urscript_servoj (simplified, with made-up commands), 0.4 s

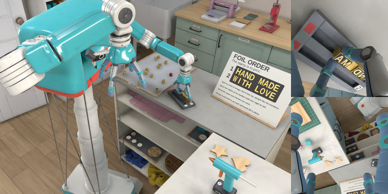R joints 98 78 -62 108 -63 107 147, 381 -300 524, 0 0 -100, 0 100 0, 126, tips 0 -73 123, 72 0 123, 0 72 123, -72 0 123. L joints 22 40 -29 82 -134 86 70, 435 371 37, 0 -1 -100, 67 74 -1, 16, tips 0 14 123, 89 0 114, 0 -15 124, -87 0 116. Torso joints 648. Base. Camera 699 -923 990, -29 74 -61, 93 36 1
right: servoj([1.7050, 1.3640, -1.0848, 1.8866, -1.0984, 1.8695, 2.5701])
right: rq_move(0)
right: set_thumb([0.000, -0.073, 0.123])
right: set_index([0.072, 0.000, 0.123])
right: set_middle([0.000, 0.072, 0.123])
right: set_ring([-0.072, 0.000, 0.123])
left: servoj([0.3911, 0.7010, -0.5009, 1.4394, -2.3324, 1.4986, 1.2261])
left: rq_move(224)
left: set_thumb([0.000, 0.014, 0.123])
left: set_index([0.089, 0.000, 0.114])
left: set_middle([0.000, -0.015, 0.124])
left: set_ring([-0.087, 0.000, 0.116])
set_torso([0.648])
set_base([0.000, 0.000, 0.0000])

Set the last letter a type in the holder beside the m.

left: rq_move(208)
left: set_thumb([0.000, 0.018, 0.123])
left: set_index([0.090, 0.000, 0.113])
left: set_middle([0.000, -0.019, 0.124])
left: set_ring([-0.089, 0.000, 0.115])
